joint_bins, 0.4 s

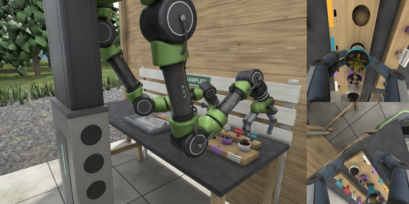R joints 7 8 120 -14 -90 -163, 525 -299 987, 0 1 -100, -88 48 0, 79, tips 0 -49 145, 12 48 146, -12 47 147. L joints -26 22 84 -18 -70 -153, 614 -5 896, 0 0 -100, 100 1 0, 49, tips 0 33 145, 12 -32 146, -12 -33 146. Torso joints 654. Base. Camera -288 -658 1320, 58 78 -25, 80 -60 -1

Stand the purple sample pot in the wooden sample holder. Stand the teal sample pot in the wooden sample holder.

128 128 128 128 128 128 160 128 128 128 128 128 128 128 128 128 128 127 124 128 133 129 68 128 128 128 128 128 128 128 128 128 128 128 128 128
